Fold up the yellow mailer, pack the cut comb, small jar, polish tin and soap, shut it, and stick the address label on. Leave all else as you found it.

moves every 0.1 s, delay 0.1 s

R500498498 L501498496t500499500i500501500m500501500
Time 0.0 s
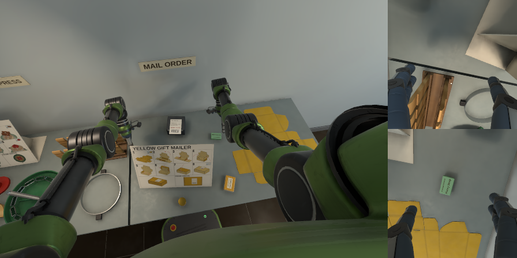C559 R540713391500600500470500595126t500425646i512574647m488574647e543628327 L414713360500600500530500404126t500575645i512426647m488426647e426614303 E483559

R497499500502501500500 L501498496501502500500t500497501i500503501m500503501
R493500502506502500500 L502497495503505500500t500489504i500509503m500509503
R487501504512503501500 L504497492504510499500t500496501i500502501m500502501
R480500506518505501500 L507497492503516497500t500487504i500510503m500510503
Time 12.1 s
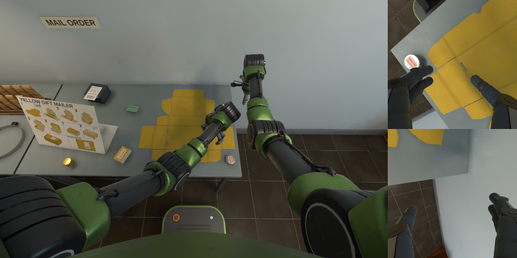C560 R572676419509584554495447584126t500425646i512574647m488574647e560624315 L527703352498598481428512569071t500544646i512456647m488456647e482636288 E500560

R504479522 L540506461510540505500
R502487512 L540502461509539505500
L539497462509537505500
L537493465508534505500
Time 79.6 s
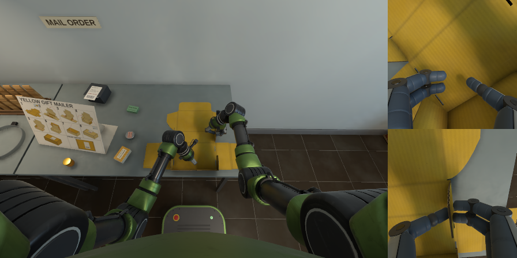C560 R533718368502600500600498499000t500491627i512508629m488506630e554648282 L492717334500596529566521428032t500531636i512482630m488482631e448655250 E500560

Rt500505498i500497499m500495498 L494474466507536496500t500501495i500498501m500498500
Rt500515489i500491493m500489492 L493491461506536490500t500494495i500497501
Rt500519484i500487490m500485489 L493501459507535486500t500495496i500498501m500498501
Rt500516487 L493509463507531486500t500493498
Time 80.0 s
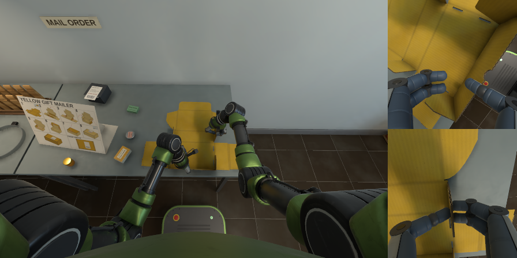C560 R534718368502600500600498499000t500491627i512506629m488505630e554648282 L490705323516592535532529410030t500529631i512482630m488482630e443655239 E500560

Rt500516489i500487493m500485491 L495514471505526488500t500494499i500503500m500503500
Rt500515490 L497521486501518494500t500495500
L499527499497512498500t500495500i500504500m500504500
Ri500487492 L500527506495506501500t500495500
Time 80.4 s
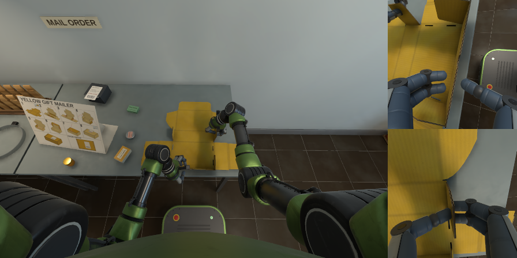C560 R534718368502600500600498499000t500492626i512506629m488505629e555648283 L489710313541586532506532405021t500521629i512483630m488483630e441654230 E500560

L501522507495504502500t500495500i500505500m500505500
L500513504t500495500
L500506501498501501500t500495500
Lt500495497i500503498m500503498
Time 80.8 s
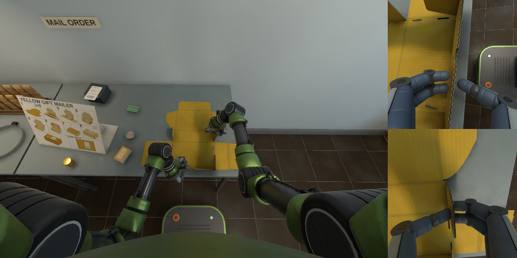C560 R534718368502600500600498499000t500492626i512506629m488505629e554648282 L489718315541588524499527404011t500516629i512488631m488488631e443655235 E500560

Lt500497500i500503500m500503500
L500499500t500496500i500504500m500504500
Li500504501m500504501
Lt500498501i500504501m500505501
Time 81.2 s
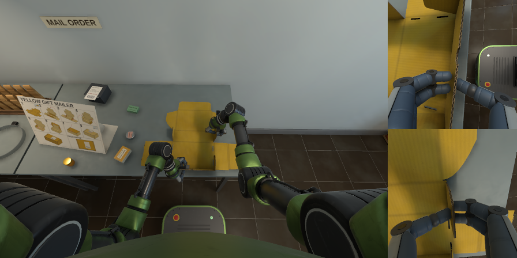C560 R534718368502600500600498499000t500492626i512506629m488505629e554648283 L489718315541588523499526403002t500510629i512492630m488491630e444655236 E500560

Lt500496498i500502499m500503499
Lt500488491i500507494m500508494
Lt500482484i500512490m500513489
Lt500481484i500513491m500515489
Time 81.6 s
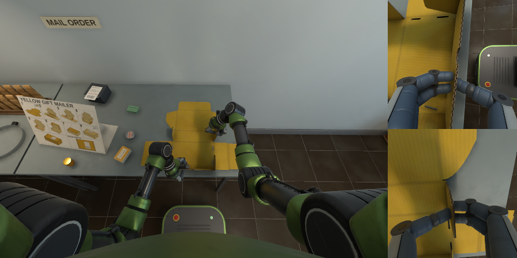C560 R534718368502600500600498499000t500492626i512506629m488505629e554648283 L489718315541588523499526403000t500508628i512493629m488493630e443655236 E500560

L500500499t500482486i500514491m500515490
Rt500515490m500484489 L500500501t500483487
L500500504500500500500
L500500508
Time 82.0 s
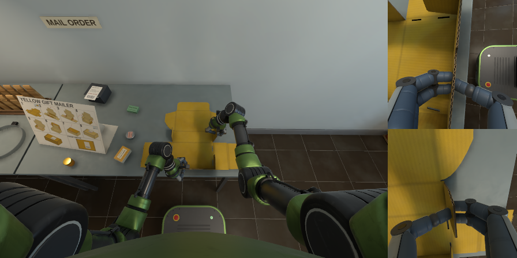C560 R534718368502600500600498499000t500492626i512506629m488505629e554648282 L489718316541588524499526404000t500508627i512493629m488493630e444655237 E500560

L500502511
L500503510
L500504507
L500504504
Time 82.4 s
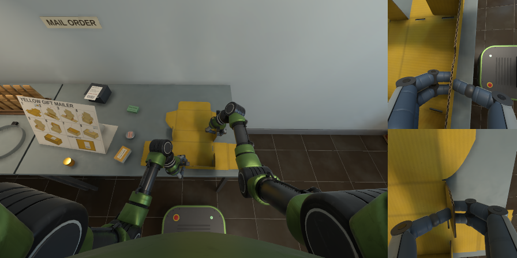C560 R534718368502600500600498499000t500492626i512506629m488505629e554648283 L489718319541588524499526404000t500507626i512493629m488494629e444655240 E500560

R499499499 L499504502t500485490i500515491
hold
hold
hold
R500499497504500501500
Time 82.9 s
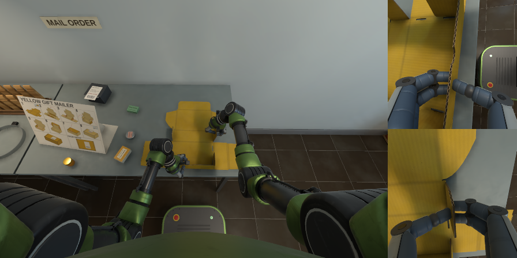C560 R533718368502600500600498499000t500492626i512506629m488505629e554648283 L489719320541588523499526403000t500507626i512493629m488494629e445655241 E500560

R500498495508500501500
R500496492514500501500
R500495490518500501500
R500496488521500501500
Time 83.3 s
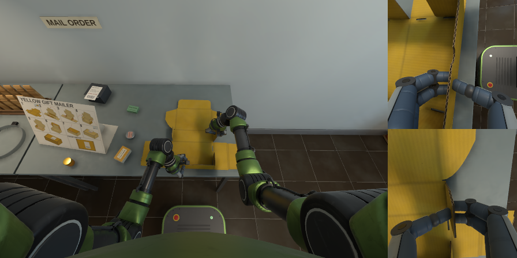C560 R533717367501599510600499499000t500492627i512506629m488505629e555650277 L489718320541588523499526403000t500507626i512493629m488494629e445655241 E500560

R500496487522500501500
R499497487523500500500t500515491i500486491
R499498486523500500500 Lt500486491i500516490
R499499485523500500500
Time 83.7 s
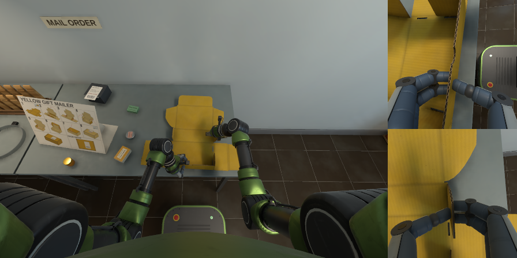C560 R534716364501592539600500499000t500492627i512506630m488505629e556655256 L489719320541588523499526403000t500507626i512493629m488494629e445655241 E500560

R499500484523500500500
R499501483523500500500t500515490i500486489 L500504500500500500500
R499503481522500500500
R500507478518500500500
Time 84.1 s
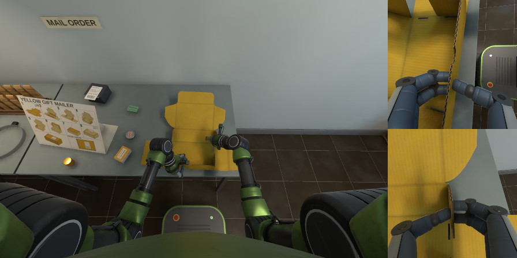C560 R533715360501581559600500498000t500492627i512506630m488505629e556655244 L489719321541588523499526403000t500507626i512493629m488494629e445655242 E500560

R500511475513500500500 Lt500486492m500515490
R499517474505500500500
R499521475498499500500
R499521479493499500500
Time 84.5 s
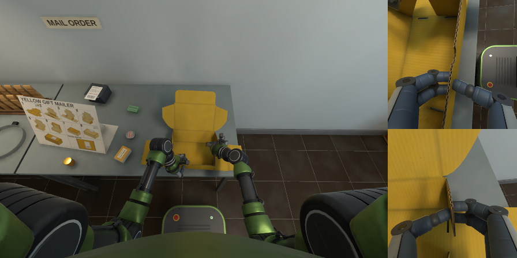C560 R534717354501571570600500498000t500492627i512506627m488505630e558654233 L489719321541588523499526403000t500507626i512493629m488494629e445655242 E500560

R500520484492500500500i500487493m500483487
R500515491494500500500
Rt500513492m500482484
hold
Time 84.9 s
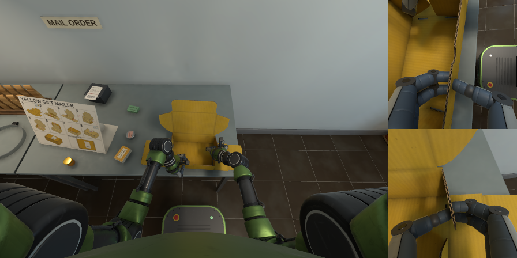C560 R534721349501575566600500498000t500493626i512506627m488506632e558654230 L489719321541588523499526403000t500507626i512493629m488494629e445655242 E500560

hold
hold
R498507498500501500500t500513493i500488494m500481483 L500504500
R496507496502502500500 L500504499
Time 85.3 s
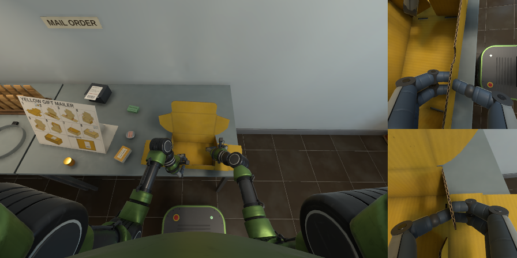C560 R534721349502575566600499498000t500493626i512506627m488506632e558654230 L489718321541588523499526403000t500507626i512493629m488494629e445655242 E500560

R493507494505504500500
R492507492507505500500
R492507492509504500500t500513493m500480482 Lt500487493i500517489m500515489
R495507493509502500500
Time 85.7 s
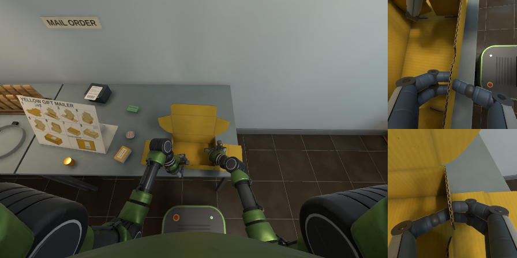C560 R532722348505570571600499494000t500492627i512506628m488506631e559653227 L489718320541588523499526403000t500507626i512493629m488494629e445655242 E500560

R498506495509500500500
R499505496508500500500
R499505496507500500500
R500506496505500500500
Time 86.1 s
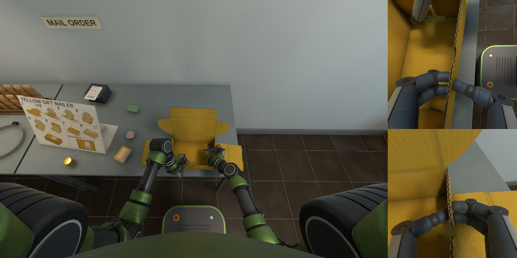C560 R531722347506562578600500492000t500492627i512506629m488506631e561653225 L489718321541588524499526403000t500507626i512493629m488494629e445655242 E500560

Rt500517487m500484489
hold
R499507496504499500500
R498506496
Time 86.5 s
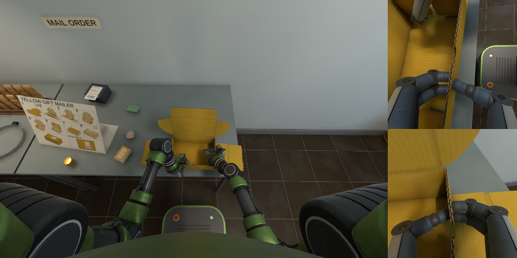C560 R531722347507562579600499492000t500492627i512506629m488506631e561653225 L489719321541588523499526403000t500507626i512493629m488494629e445655242 E500560

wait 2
Lt500490496i500513492m500512492
L500503499t500497499i500505498m500505498
L500502499t500501500i500499500m500499500
L500501499501500500500i500501500
L500498498502499500500t500502500i500499500m500499500
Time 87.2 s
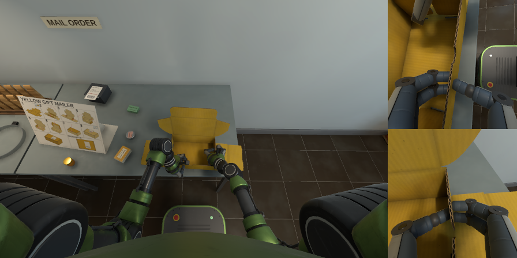C560 R531722347507561579600499492000t500492627i512506629m488506631e561653225 L489718321541588523499526403000t500508626i512492629m488493629e445655242 E500560

L498492498503499499500t500501500
L494479498507498498500t500506501i500494500m500494500
L490468498510496497500t500507501m500493500
L486465499508490495500t500512502i500489500m500488500
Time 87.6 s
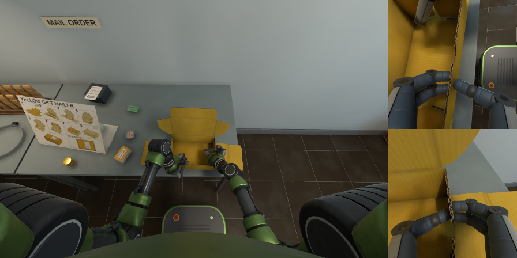C560 R531722347507561579600499492000t500492627i512506629m488506631e561653224 L488716320542587527501530404003t500510627i512490630m488491630e444655239 E500560

L484470502502482493500t500505502i500495501m500495501
L482479507493472491500t500507502i500493501m500493501
L481487510485465490500t500505501i500495501m500495501
L480492512480463490500
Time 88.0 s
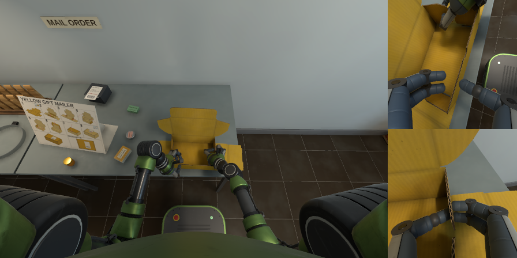C560 R531722347507561579600499492000t500492627i512506629m488506631e561653225 L482704322541583539526530408023t500521629i512480631m488480630e445654231 E500560

L480494512478463490500t500503500i500497500m500496500
L479494512477465491500t500502500i500498500m500498500
L479494512477466491500t500502500i500498500m500498500
L479494513477467492500i500498500
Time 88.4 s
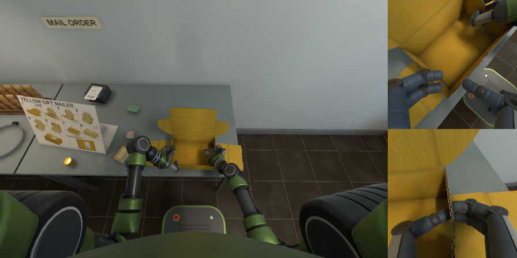C560 R531722347507561579600499492000t500492627i512506629m488506631e561653224 L475702326534588533566502425032t500525629i512476631m488476631e447655235 E500560

L480494512479467493500t500502500i500497500m500498500
L480494512481465493500m500498500
L478495512484464493500t500503500i500497500m500496500
L470500514488470492500m500497500
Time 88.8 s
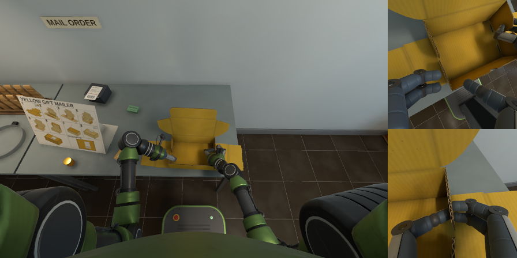C560 R531722347507561579600499492000t500492627i512506629m488506631e561653224 L468700330531592523589479460036t500527630i512474631m488474631e447655239 E500560

L461506516493479492500t500504500i500497500m500496500
L452513520498490491500
L445517523502497490500t500503500i500497500m500497500
R498504495506499500500 L444522524505501491500
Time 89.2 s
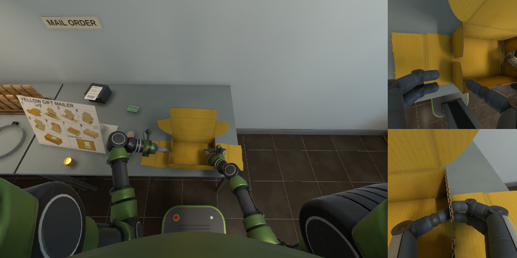C560 R531722347507561579600499492000t500492627i512506629m488506631e561653225 L454703336536590523593467484043t500531630i512471631m488470631e446655247 E500560

R497502494509499500500 L447525524506501491500t500502500i500498500
R497499492512500500500 L458533525506502492500m500499500
R498495490515500501500 L468539526505503493500
R499493490517500501500 L479541524505504495500
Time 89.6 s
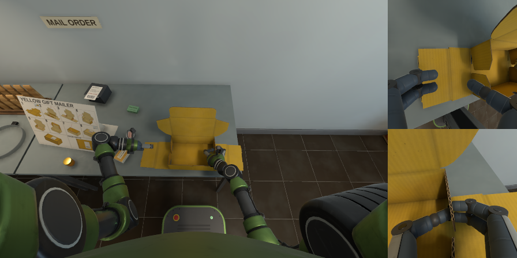C560 R531721346507557582600498493000t500492626i512506629m488506631e562652223 L438711344546584528589458481047t500533630i512469631m488469631e439654258 E500560

R499492491517500501500 L485538521504503496500
R500494492515501501500 L491527514
R501497492512501501500 L495515507501500499500
R502500494
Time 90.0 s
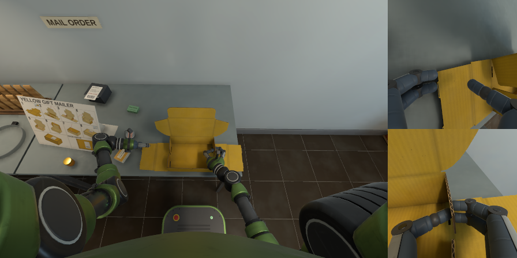C560 R530716344507542591600498493000t500492627i512506630m488506630e564651219 L431724352552580530585454475047t500533630i512469631m488468631e428649275 E500560

hold
R502505497
Lm500499500
hold
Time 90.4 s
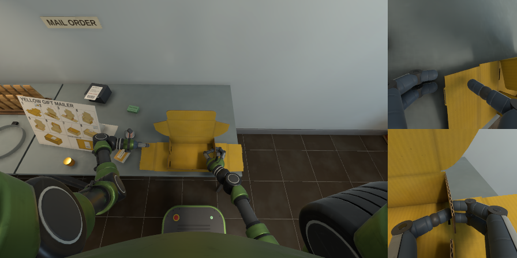C560 R530715344507539592600498493000t500492627i512506630m488506630e564651219 L431725353552580531585454475047t500533630i512469631m488469631e428649275 E500560

hold
hold
L501500499
L502500499m500499500
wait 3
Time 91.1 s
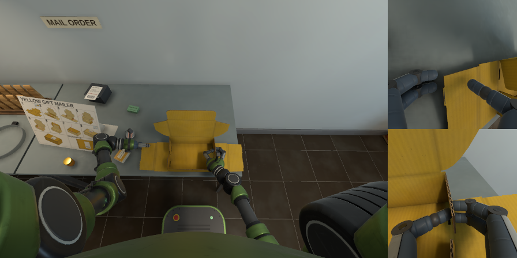C560 R530715344507539592600498493000t500492627i512506630m488506630e564651219 L431725353552580530585454475048t500533630i512469631m488468631e428649275 E500560

L506500496
R502506498 L512500492500498500500
R502508499500501502500 L519501487501496500500
R502510500498501502500 L523500484501495500500
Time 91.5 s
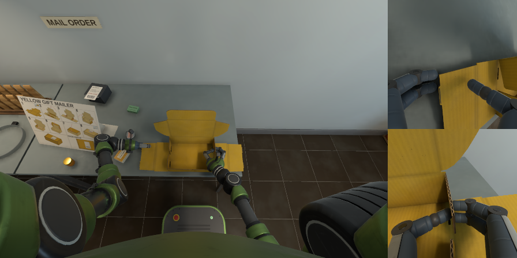C560 R530715344507539592600498493000t500492627i512506630m488506630e564651219 L434725351551580531586454476048t500533630i512469631m488468631e430650273 E500560

R502513501494501503500 L520499485500496499500
R502515502491501503500 L514496489499498500500
R502517503489501503500 L507488492496498502500
R501517503489501502500 L505479492493498504500i500500499m500501500
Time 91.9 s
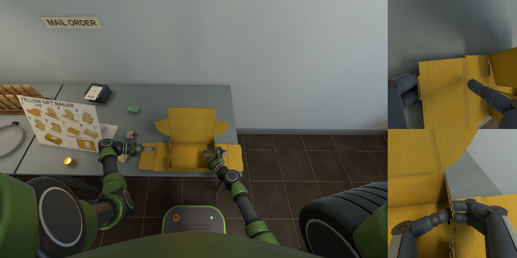C560 R531719345507551586600498493000t500493626i512506630m488506630e563652221 L440724346549581532587455481048t500533630i512468631m488468631e437653263 E500560

R500514501492501502500 L507469490490498505500
R499511500495501502500 L510464488489498505500
L515464489491499504500
L520466491
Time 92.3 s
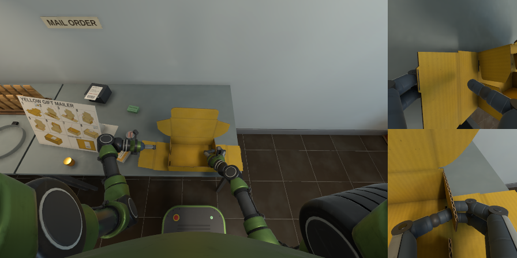C560 R531722346506560580600499493000t500493625i512506628m488506631e561652224 L442714344544587524590458488048t500533630i512467631m488468631e440654259 E500560

L525469493498500501500
R499506502 L527470494
L528471495i500503499
L530473495
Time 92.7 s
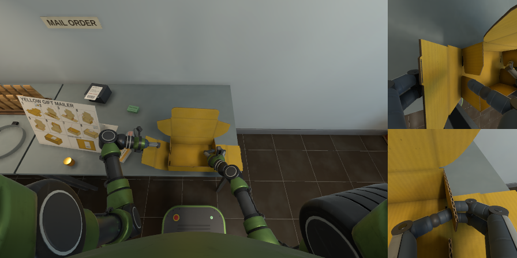C560 R531722346505560580600500493000t500493625i512506628m488506631e561652224 L450703341542588522591460489049t500533630i512467631m488468631e444655252 E500560

L533476497
L536480498
L538484500i500503500
L539488500
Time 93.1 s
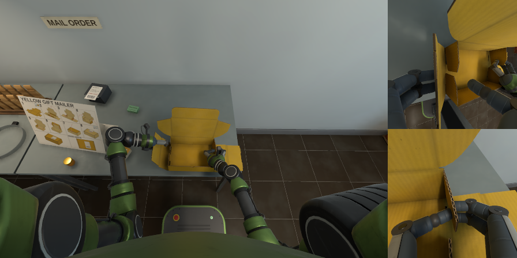C560 R531722346505560580600500493000t500493625i512506628m488506631e561652224 L462695339542588522591460489048t500533630i512468630m488468631e446655247 E500560

L539492500
L540497500
L539505500
L537513501
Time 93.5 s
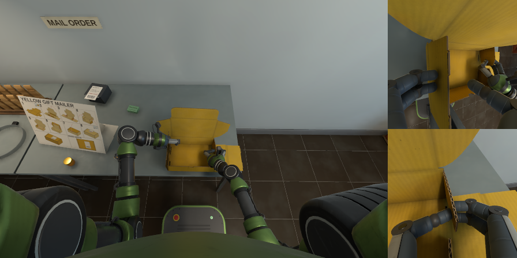C560 R531722346506560580600500493000t500493625i512506628m488507631e561652224 L475692339542588522591460489047t500533630i512469630m488468631e446655244 E500560

L533522501i500499500
L531528501
L528532501
L522529501i500499500
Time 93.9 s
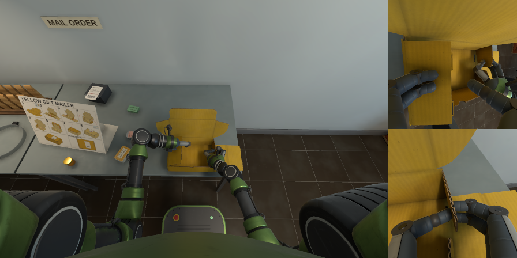C560 R531722346506560580600499493000t500493625i512506628m488507631e562652224 L487700339542588522591460489048t500533630i512469630m488467630e446655243 E500560

L503508501
L483485501m500501501
L464472503
L453473506
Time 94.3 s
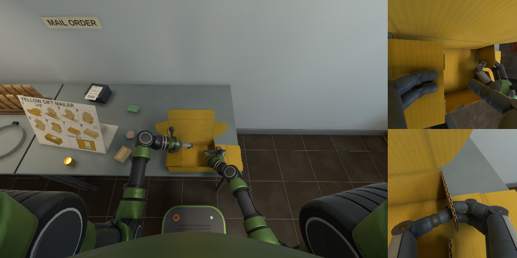C560 R531722346507560580600499492000t500493625i512506628m488507631e562652224 L487701339542588522591459489047t500533630i512469630m488470630e446655243 E500560

L445481507
L440488506m500498501
L436494503
L435497502
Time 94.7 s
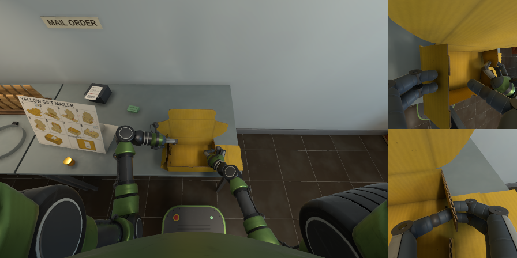C560 R531722346507560580600499492000t500493625i512506628m488507631e562652224 L468694341543588522590459489047t500533630i512469630m488469631e446655246 E500560

L434500501500498501500
L435503501501495501500m500500499
L437508500503492502500
L442514500503491502500
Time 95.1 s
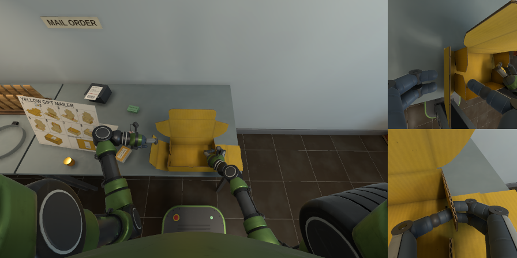C560 R531722346506560580600499493000t500493625i512506628m488507631e562652224 L445694341542587525591459492048t500533630i512469630m488468631e444655252 E500560

L455528500502494503500
L470540501500499502500
L486543501498504501500
L497536501497505500500
